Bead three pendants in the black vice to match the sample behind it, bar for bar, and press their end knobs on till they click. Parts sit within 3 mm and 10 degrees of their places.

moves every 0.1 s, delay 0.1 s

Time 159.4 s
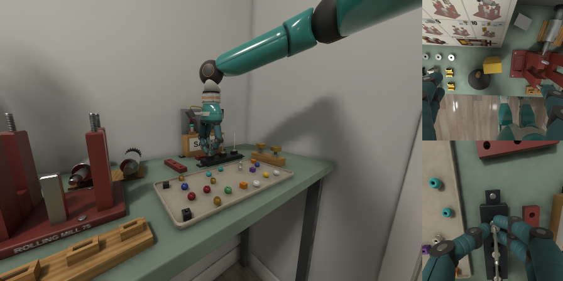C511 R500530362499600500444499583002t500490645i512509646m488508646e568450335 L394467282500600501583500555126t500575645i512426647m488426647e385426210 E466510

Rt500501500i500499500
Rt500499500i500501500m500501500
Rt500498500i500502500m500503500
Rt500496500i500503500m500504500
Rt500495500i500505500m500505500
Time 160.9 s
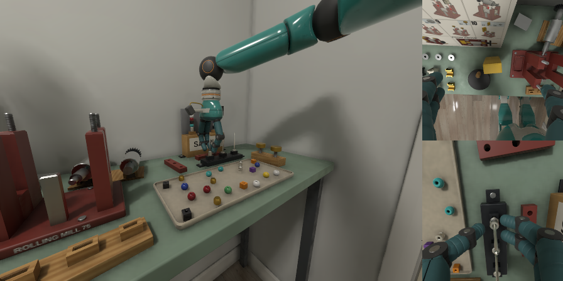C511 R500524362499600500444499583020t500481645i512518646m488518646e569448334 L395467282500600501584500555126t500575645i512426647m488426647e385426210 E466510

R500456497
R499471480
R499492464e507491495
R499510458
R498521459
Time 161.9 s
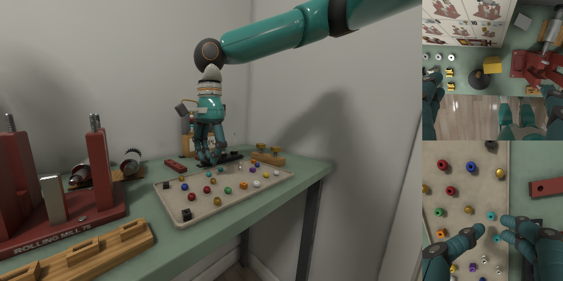C511 R499532336500600500444499583020t500481645i512518646m488518646e571448333 L395467282500600501584500555126t500575645i512426647m488426647e385426210 E466510

hold
hold
hold
R501504500t500503500i500497500m500497500
R502509499500500499500t500505499m500498500
R502511499t500516493i500489496m500489496
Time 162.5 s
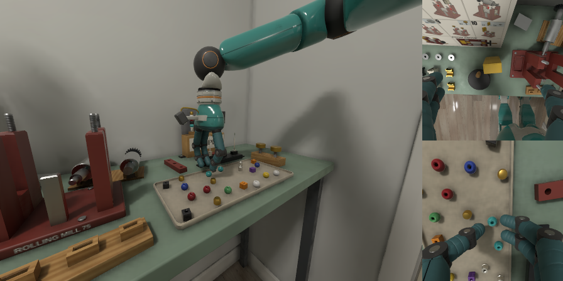C511 R499534336500600501444499583016t500483645i512516646m488517646e570449334 L395467282500600501583500555126t500575645i512426647m488426647e385426210 E466510

R501510500t500504499i500498500m500498500
R500508500t500513494i500490496m500489496
R500505500t500514493i500488495m500488495
R500503500t500492504i500504502m500503502
Rt500487506i500507504m500507504
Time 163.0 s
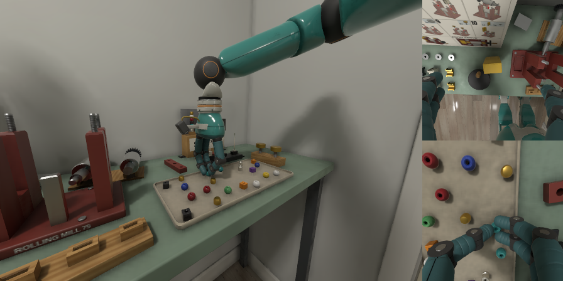C511 R499537336500600501444500583000t500494641i512509644m488509644e569450334 L395467282500600501583500555126t500575645i512426647m488426647e385426210 E466510

Rt500486506i500508504m500507504
Rt500493503m500506503
Rt500502501i500498501m500498501
Rt500505500i500495500m500494500
Rt500506499i500494499
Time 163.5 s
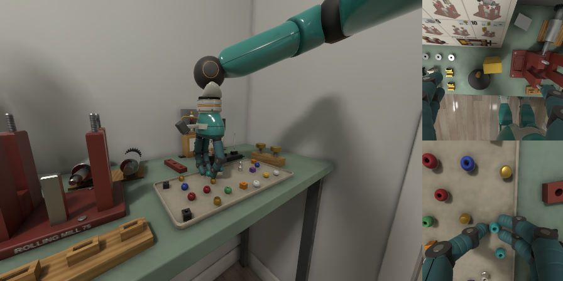C511 R499537336500600501444499583012t500485646i512514647m488514648e569450334 L395467282500600501583500555126t500575645i512426647m488426647e385426210 E466510

Rt500507499i500493499m500493499
Rt500502499i500498499m500498499
Rt500504498i500497499m500496498
Rt500505498i500496498m500495498
Rt500505498
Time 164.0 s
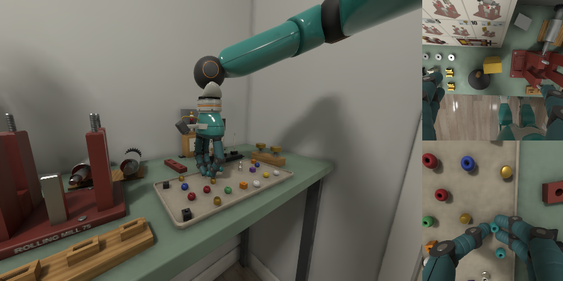C511 R499537336500600501444500583005t500489646i512510647m488510647e569450335 L395467282500600501583500555126t500575645i512426647m488426647e385426210 E466510

hold
Ri500497499m500496499
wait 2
R500500500
R500496501
R500486502m500497499
R500475505t500503499
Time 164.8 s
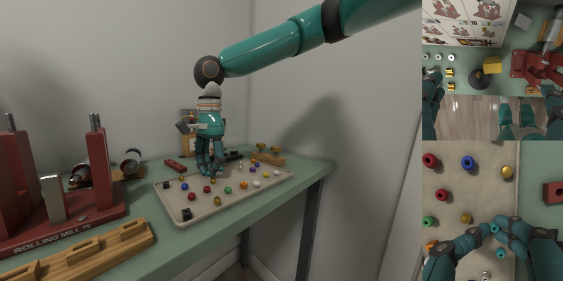C511 R499536336500600500444500583004t500489645i512510647m488509647e570450334 L394467282500600501583500555126t500575645i512426647m488426647e385426210 E466510

R500467511
R501463518
R501465525i500498499m500498499e503487495
R500469532
R500475537
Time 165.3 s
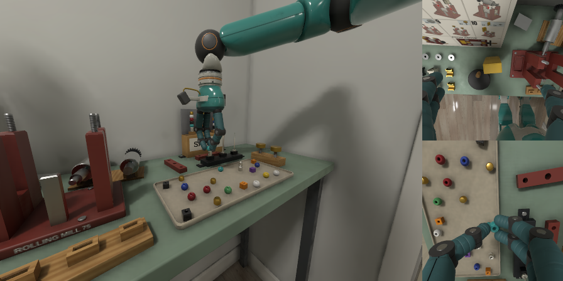C511 R500518346500600500444500583004t500489646i512510647m488510647e572444332 L395467282500600501583500555126t500575645i512426647m488426647e385426210 E466510

R501482539
R501491536
R501498529
R500500516
R500500505
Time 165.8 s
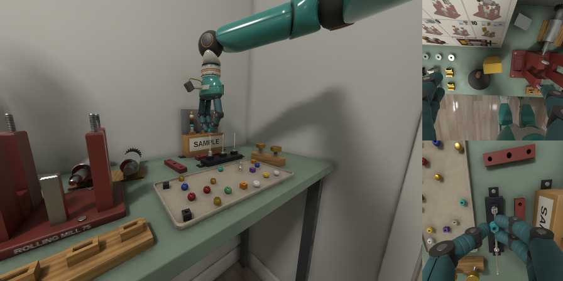C511 R500511364500600500444500583004t500489646i512510647m488510647e568445333 L395467282500600501583500555126t500575645i512426647m488426647e385426210 E466510

hold
hold
R500503496
R500506493
R500508494
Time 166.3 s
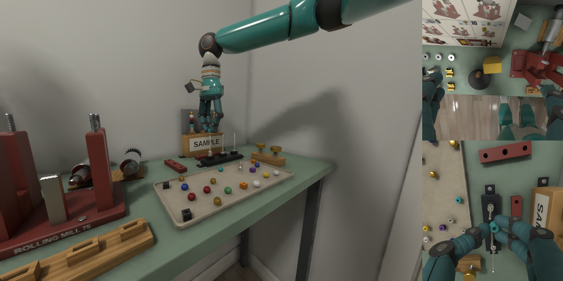C511 R500513363500600501444500583004t500489646i512510647m488510647e569445333 L394467282500600501583500555126t500575645i512426647m488426647e385426210 E466510

R500510498
R500517500
R500524500
R500525500
R500522500e497504502
